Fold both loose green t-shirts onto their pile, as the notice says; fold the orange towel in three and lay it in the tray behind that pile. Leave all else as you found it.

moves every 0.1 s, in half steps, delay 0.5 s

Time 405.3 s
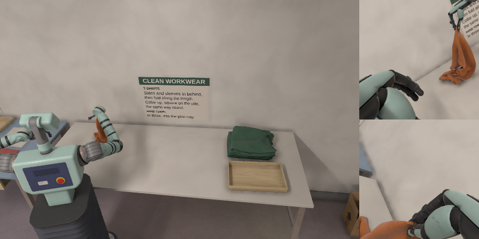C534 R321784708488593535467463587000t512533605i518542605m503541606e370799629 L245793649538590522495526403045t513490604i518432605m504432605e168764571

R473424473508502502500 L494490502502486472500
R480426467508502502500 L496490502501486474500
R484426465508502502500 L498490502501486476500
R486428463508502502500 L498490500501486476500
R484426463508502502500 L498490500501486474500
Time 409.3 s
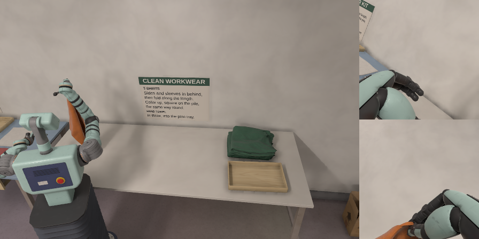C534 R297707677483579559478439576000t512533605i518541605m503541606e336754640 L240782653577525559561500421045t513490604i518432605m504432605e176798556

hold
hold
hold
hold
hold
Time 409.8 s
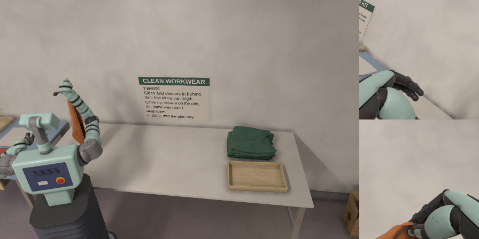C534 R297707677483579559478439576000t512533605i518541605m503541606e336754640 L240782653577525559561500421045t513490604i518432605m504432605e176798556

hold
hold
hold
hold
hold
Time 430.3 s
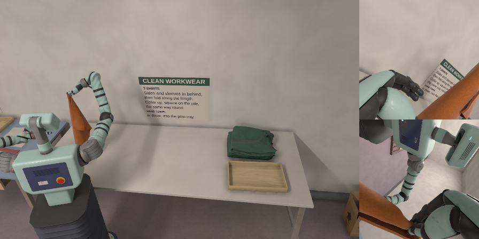C534 R300712664413543524473500404000t513535605i518541605m503541606e361751642 L254780656599505488488500401045t513490604i518432605m504432605e171758579

hold
hold
hold
hold
hold
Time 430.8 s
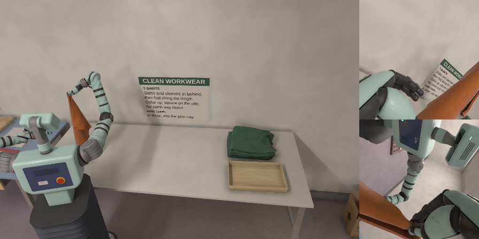C534 R300712664413543524473500404000t513535605i518541605m503541606e361751642 L254780656599505488488500401045t513490604i518432605m504432605e171758579

hold
hold
hold
hold
hold
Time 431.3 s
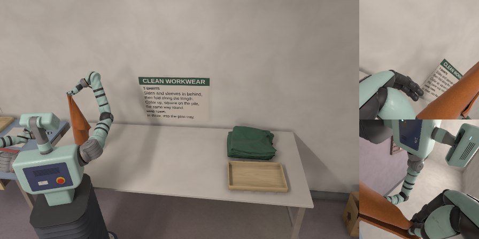C534 R300712664413543524473500404000t513535605i518541605m503541606e361751642 L254780656599505488488500401045t513490604i518432605m504432605e171758579

hold
hold
hold
hold
L519492491500488498500t500499500m500501500
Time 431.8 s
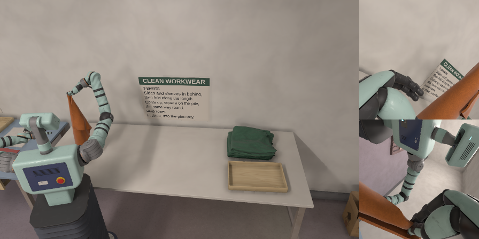C534 R300712664413543524473500404000t513535605i518541605m503541606e361751642 L254780656599505488488500401045t513490604i518432605m504432605e171758579

L537488482500474496500t500490500i500506500m500503500
L545488474500470498500t500497500i500502500m500502500
L550488473500472500500t500492500i500505500m500503500
L545488474500472498500t500502500i501500500
L539488476502470498500i501500500
L539488480502470498500i500499500
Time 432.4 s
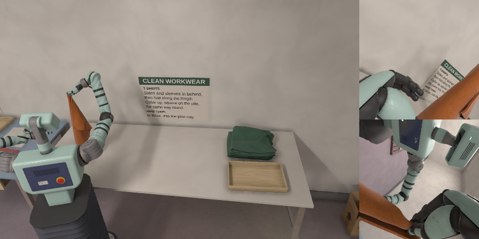C534 R300712664413543524473500404000t513535605i518541605m503541606e361751642 L255780656600505492491500400045t513489604i518432605m504432605e171759578

R502498498 L541486480502470498500
L547486485502472498500
L553488491502474498500
L554490493502476498500
L553490491500476498500
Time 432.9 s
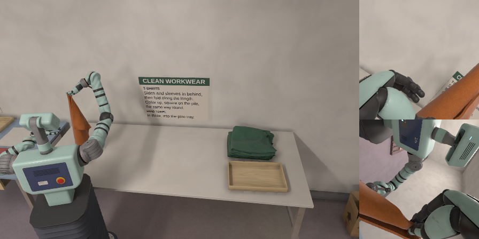C534 R300712664413543524473500404000t513535605i518541605m503541606e361751642 L268777650598503521521500402037t513485604i518436605m504435605e182802570

L553490491500478498500
L549490491502480498500
L530494494502486498500
hold
hold
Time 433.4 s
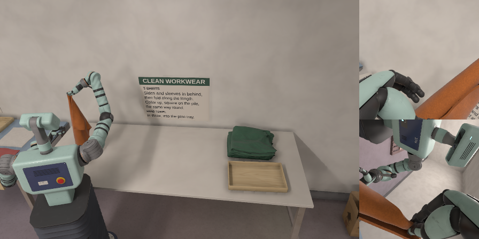C534 R300713664413543524473500404000t513535605i518541605m503541606e361751642 L280774648589501545545500411038t513486604i518436605m504436605e210823574

hold
hold
L500496496
L498496496
hold
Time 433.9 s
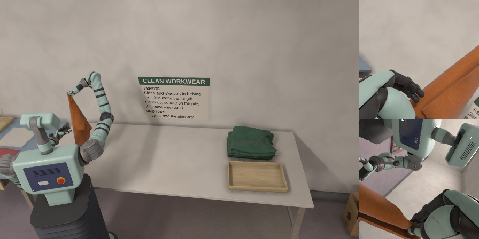C534 R301713664413543524473500404000t513535605i518541605m503541606e361751642 L289773648583500556556500417038t513486604i518436605m504436605e224828574

hold
hold
hold
L508496508
L517494519e507490522
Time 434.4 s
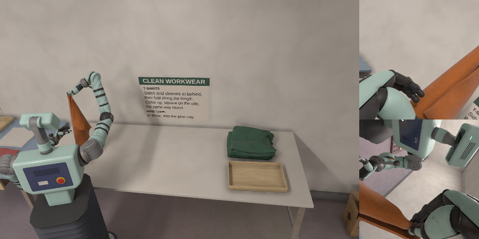C534 R301713664413543524473500404000t513535605i518541605m503541606e361751642 L288773648583500556556500417038t513486604i518436605m504436605e224828574

L519494521
L517494519
L517496515
L515496511
L516496507
L516496505
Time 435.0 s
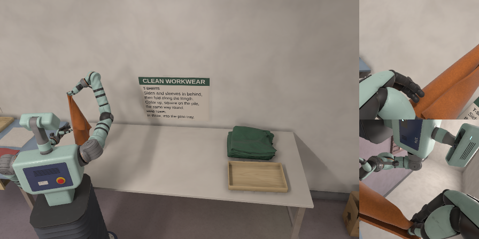C534 R301712664413543524473500404000t513535605i518541605m503541606e361751642 L290773651583499556556500417038t513486604i518436605m504436605e225826578

L516498503
L516498501
L516496499
L516496497e507496510
L516498497e507496510
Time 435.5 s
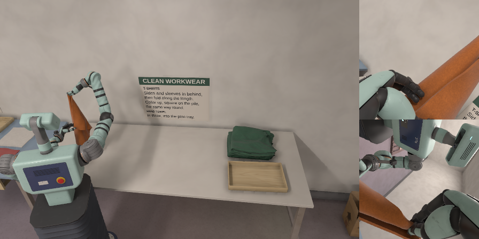C534 R301713664413543524473500404000t513535605i518541605m503541606e361751642 L295772655583499556556500417038t513486604i518436605m504436605e230826581

L514498499e510498505
L508496498
hold
hold
hold
